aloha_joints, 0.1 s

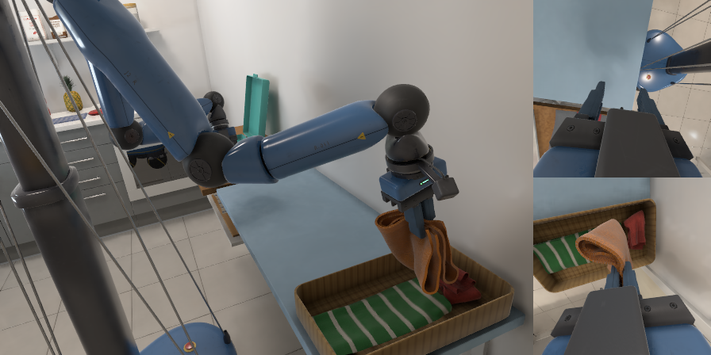R joints 34 24 86 9 -98 -122, 543 -488 190, 26 1 -97, 97 0 26, 10. L joints 21 -8 109 25 -109 -104, 365 230 111, 0 -42 -91, -100 0 0, 60. Torso joints 808. Base. Camera 144 -899 540, 27 88 -40, 93 -34 -11
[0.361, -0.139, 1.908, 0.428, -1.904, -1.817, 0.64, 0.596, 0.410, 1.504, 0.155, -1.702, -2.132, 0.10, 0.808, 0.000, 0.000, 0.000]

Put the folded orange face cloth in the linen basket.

[0.362, -0.138, 1.907, 0.428, -1.905, -1.819, 0.64, 0.623, 0.437, 1.377, 0.152, -1.605, -2.174, 0.06, 0.808, 0.000, 0.000, 0.000]
